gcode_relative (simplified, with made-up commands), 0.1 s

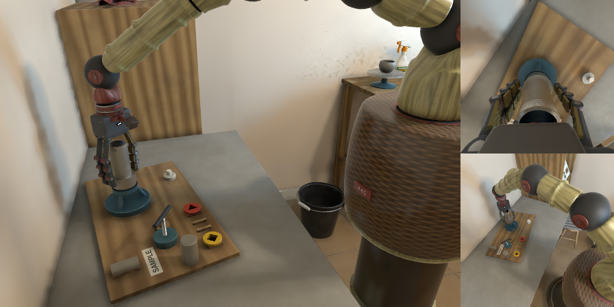R 762 -319 971, 0 0 -100, -79 -61 0, 79. Base. Camera 751 545 1441, -30 -84 -46, -94 35 -2

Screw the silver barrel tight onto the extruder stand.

G91 G1 X0.0 Y0.0 Z0.0 A0.0 B0.0 C12.1 S78.6
